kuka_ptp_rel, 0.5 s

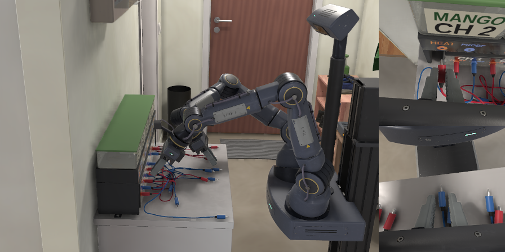R joints 8 56 50 80 -29 101 -124, 400 -53 45, -58 3 -82, 5 100 0, 20. L joints -29 24 -37 87 -1 37 -9, 605 258 148, 57 -2 -82, -4 -100 0, 11. Torso joints 346. Base. Camera 471 1699 858, 1 -93 -36, -100 -2 1

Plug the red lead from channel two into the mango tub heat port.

R: PTP_REL {A1 0.03, A2 0.04, A3 -0.02, A4 0.09, A5 -0.03, A6 -0.11, A7 0.00}
L: PTP_REL {A1 0.21, A2 0.36, A3 0.11, A4 -0.32, A5 0.25, A6 -0.02, A7 -0.13}
L: GRIP(0.0)
